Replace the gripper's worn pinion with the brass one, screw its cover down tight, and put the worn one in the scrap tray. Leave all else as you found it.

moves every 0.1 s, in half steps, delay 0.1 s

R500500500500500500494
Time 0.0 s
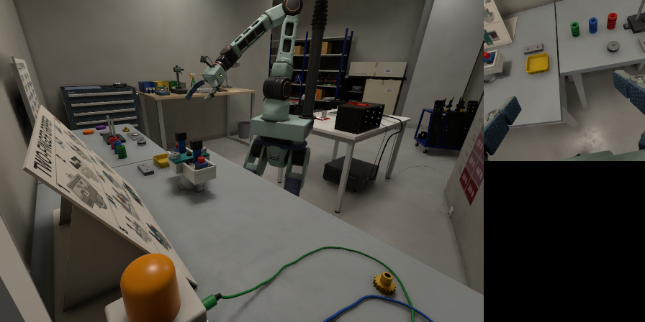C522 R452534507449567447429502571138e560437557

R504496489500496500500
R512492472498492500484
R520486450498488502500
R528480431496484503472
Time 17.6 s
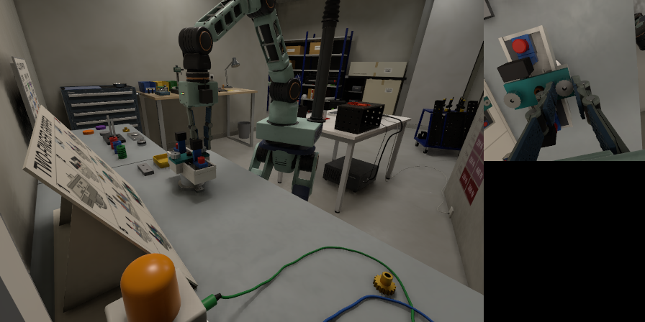C522 R474554413500600500571500570026e518447480

R502500498500390498500
R502500498500390500500
R502500498500392500500
R502500498500398498500
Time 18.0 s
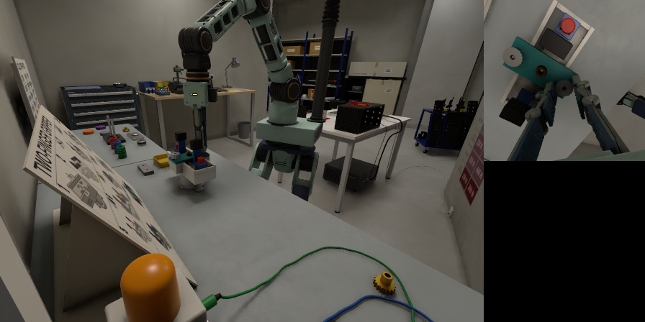C522 R474554413499600500496500600026e513447483

R502500500500434498500
R502500500500478500500
hold
hold
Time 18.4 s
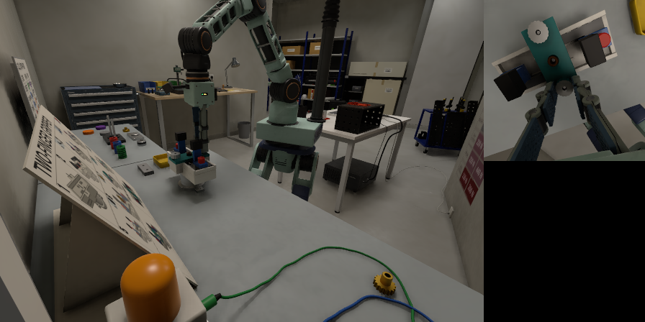C522 R474554413500600500449500586026e511448485

R502500500500500500514
R502500500500500500508
hold
hold
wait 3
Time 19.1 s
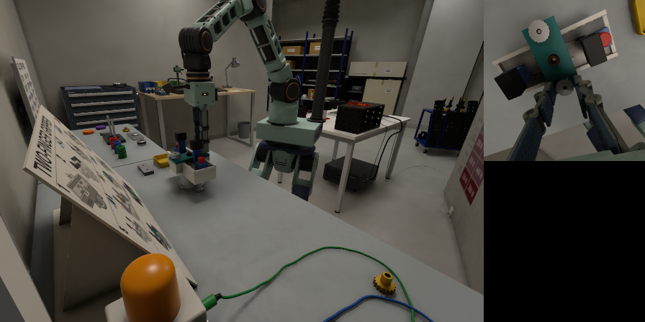C522 R475554413500600500449500586035e511448485

hold
R500502500500526500500
R500502500500568500500
R500500498500598500500
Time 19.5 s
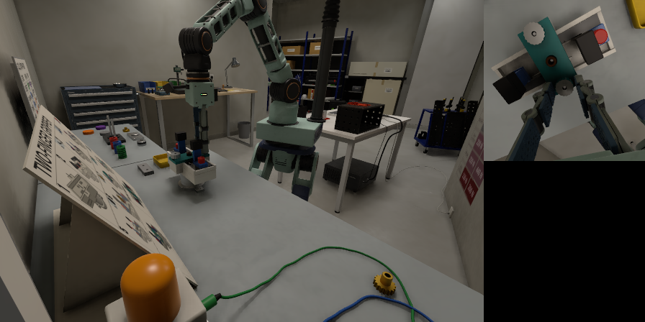C522 R475554413500600500472500596034e512448484

R500498500500608500500
R500498500500612500500
R500500500500610500500
R500500500500610500500
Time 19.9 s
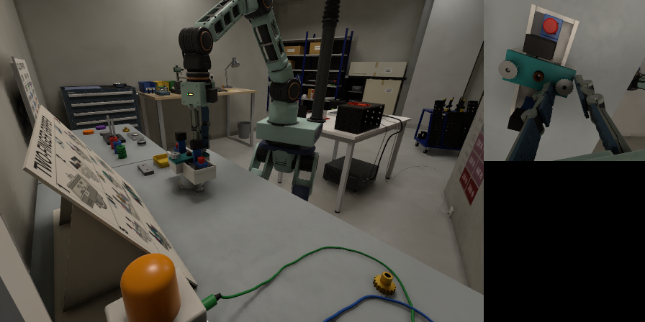C522 R475554413500600500550500587034e516447481

R500500500500612500500
R500500500500610500500
R498500500500608500500
R500500500500608500500
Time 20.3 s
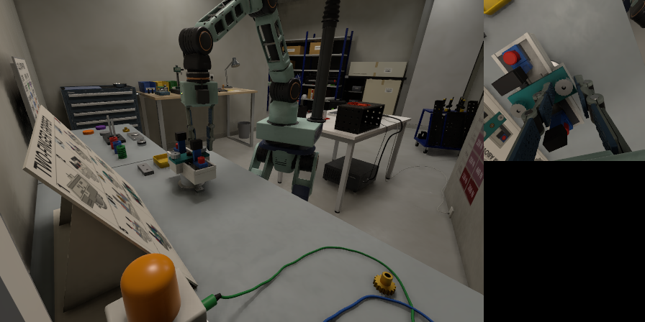C522 R474554413500600500598500521034e520446478

R500500500500608500500
R500500500500612500500
R500500500500610500500
R500500500500610500500
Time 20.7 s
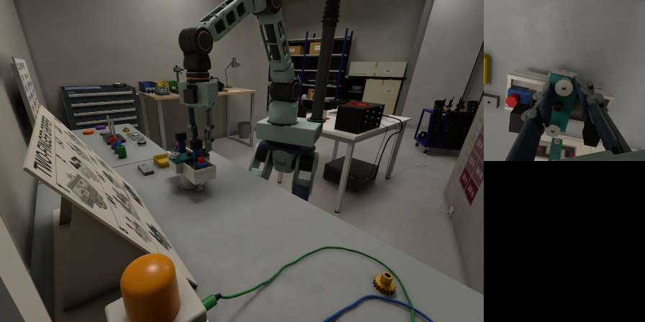C522 R475554413500600500581500442034e524446475

R500500500500608500500
R500500500500610500500
R500500500500610500500
R500500500500610500500
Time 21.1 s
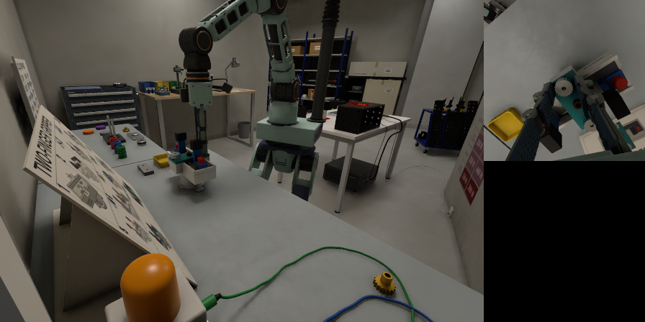C522 R474554413500600500514500401034e528447472

R500502500500612500500
R500502500500612500500
R500500500500608500500
R500500500500608500500
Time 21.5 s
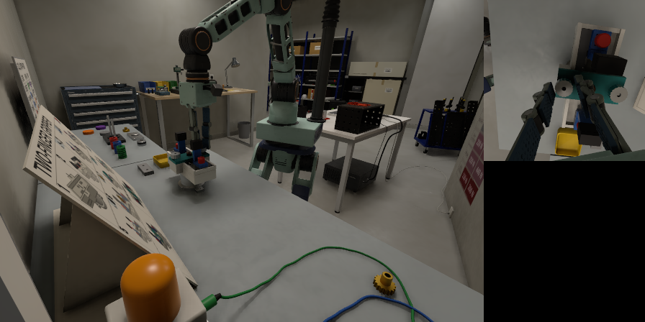C522 R474554413500600500436500423034e531447469

R500500500500610500500
R500500500500610500500
R500500500500608500500
R500500500500612500500
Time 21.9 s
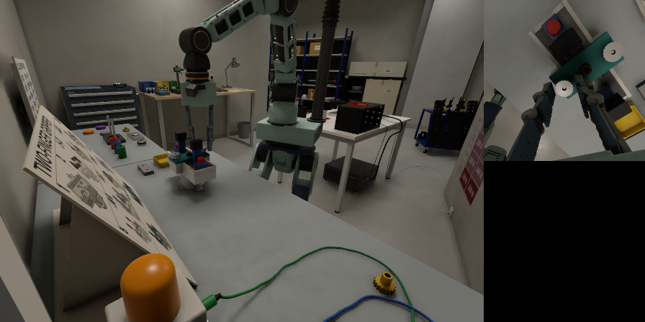C522 R474554413500600500401500484034e534448466

R500500500500612500500
R502500500500584500500
R500502500500540500500
hold
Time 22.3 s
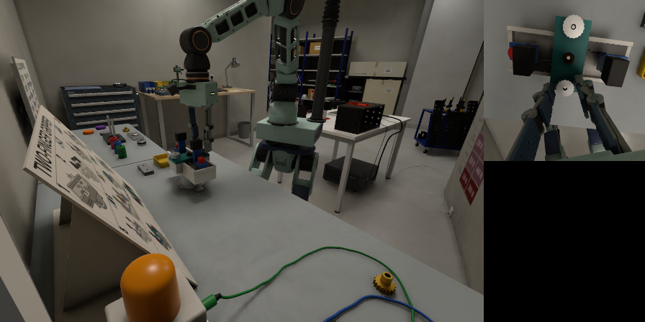C522 R475554413500600500415500552034e539450462

hold
R500498500500500500465
hold
hold
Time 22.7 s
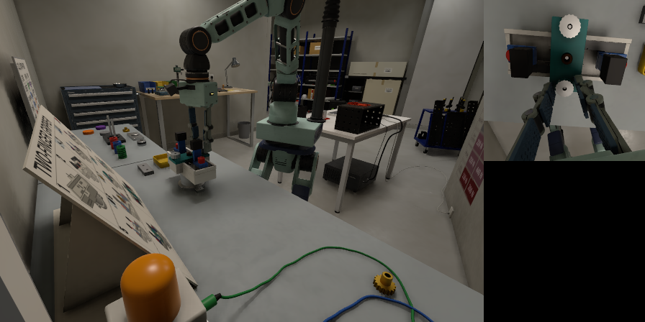C522 R474554413500600500415500553027e539450462

hold
hold
hold
R502500500500474500500
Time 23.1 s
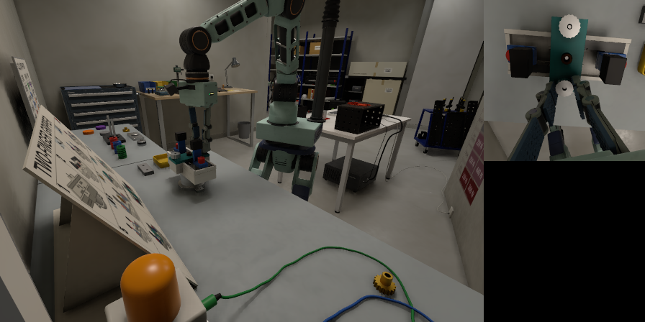C522 R474554413500600500415500553026e539450462

R502500500500430500500
R500500500500400500500
R500500500500392500500
R500500500500390500500
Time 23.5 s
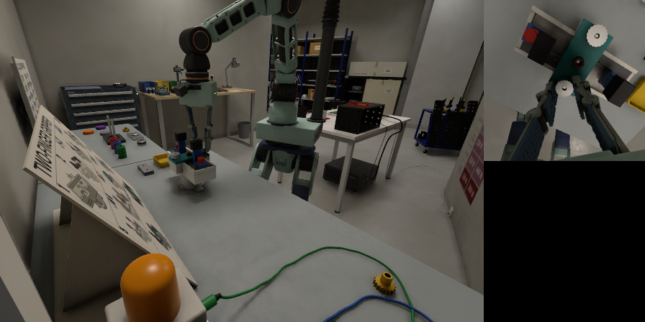C522 R474554413500600500400500490026e535449465

R500500500500392500500
R500500500498392500500
R500500500498390500500
R500500500500388500500
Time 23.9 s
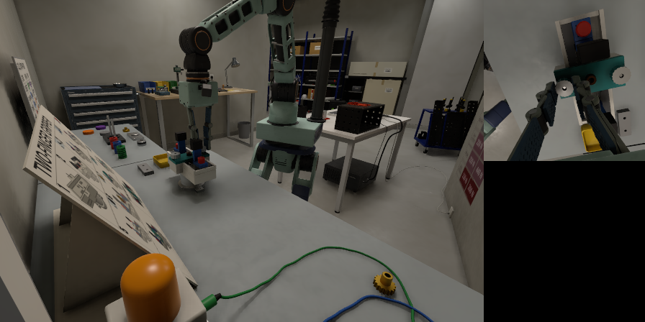C522 R475554413500600500431500427026e532447468

R500500500500388500500
R500500498500390500500
R500500498500392500500
R500500498500390500500
